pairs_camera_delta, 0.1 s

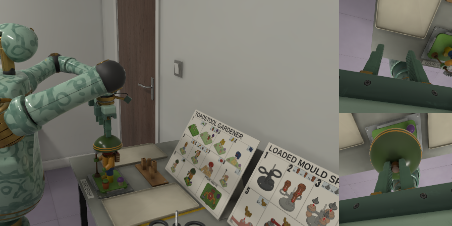R -242 79 1244, -1 96 29, 44 26 -86, 15. L -323 35 1470, 0 96 28, 45 25 -86, 43. Base. Camera 654, 1 -96 -29

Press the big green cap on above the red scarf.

R: position x=+0 y=+7 z=+2 rotation rx=+0.0 ry=+0.0 rz=-0.1 grip=-15 | L: position x=+0 y=+0 z=+0 rotation rx=+0.1 ry=+0.0 rz=-0.1 | base forward=+0 left=+0 turn_left=+0.0
